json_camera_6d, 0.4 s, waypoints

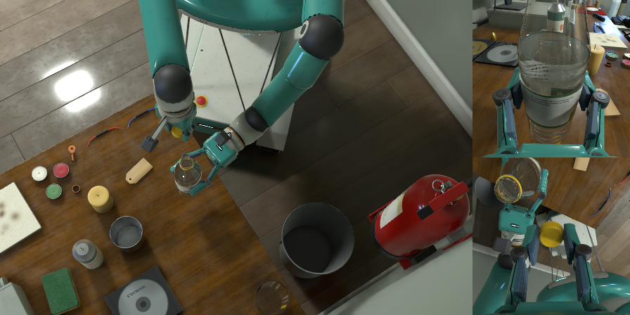R -126 -62 1355, -4 31 95, -86 -49 12, 31. L -122 53 1473, -76 64 -14, -65 -73 21, 58. Camera 1531, 4 -31 -95
{"right": {"position": [-0.126, -0.062, 1.355], "rotation": [-0.503, 0.814, -0.289, -0.863, -0.491, 0.120], "gripper": 0.031}, "left": {"position": [-0.122, 0.053, 1.473], "rotation": [-0.026, -0.250, -0.968, -0.652, -0.729, 0.206], "gripper": 0.058}}

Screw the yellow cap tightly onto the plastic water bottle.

{"right": {"position": [-0.126, -0.062, 1.356], "rotation": [-0.063, 0.948, -0.312, -0.997, -0.074, -0.023], "gripper": 0.000}, "left": {"position": [-0.141, -0.003, 1.504], "rotation": [-0.030, -0.262, -0.965, -0.588, -0.776, 0.229], "gripper": 0.049}}
